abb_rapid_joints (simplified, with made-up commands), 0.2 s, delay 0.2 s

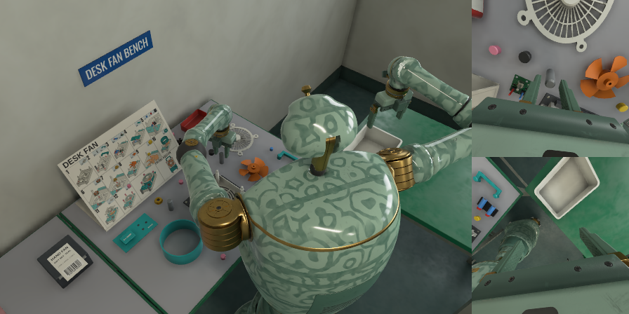R joints 59 94 -36 121 146 -129 75, 335 -441 306, -1 -1 -100, 2 -100 1, 110. L joints 84 4 -100 45 114 -87 23, 593 73 60, -1 0 -100, -70 -71 0, 36. Torso joints 329. Base. Camera -398 373 1231, 61 -22 -76, -34 -94 0
T_ROB_R: MoveAbsJ [59.1,93.6,-36.0,121.5,146.4,-129.0,75.1], v10, fine, tool0;
T_ROB_R: g_MoveTo 110.0;
T_ROB_L: MoveAbsJ [84.0,4.3,-99.5,44.8,113.7,-87.4,22.7], v10, fine, tool0;
T_ROB_L: g_MoveTo 36.4;
Set_torso [329.4];
Set_base [0.0,0.0,0.0];

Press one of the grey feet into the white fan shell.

T_ROB_L: MoveAbsJ [82.7,3.3,-99.4,42.6,112.7,-86.2,21.2], v50, fine, tool0;
Set_base [0.2,-0.1,0.0];
